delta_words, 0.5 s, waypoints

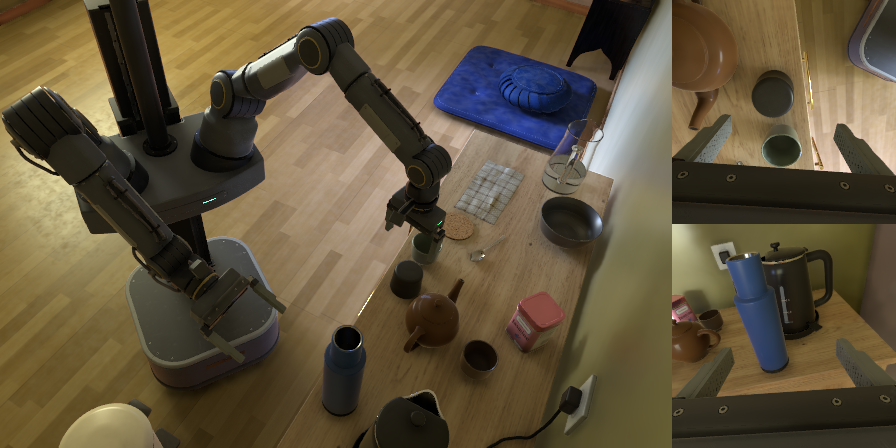R -102 876 499, 80 29 -53, -57 8 -82, 110. L 207 902 751, 0 100 1, -72 -1 70, 110. Camera 1062, 3 75 66, 100 -5 0

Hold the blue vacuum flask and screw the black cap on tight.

R right 78 down 39 near 4 tipnear 12 ccw 5 tipright 12 L right 13 down 55 near 14 ccw 25
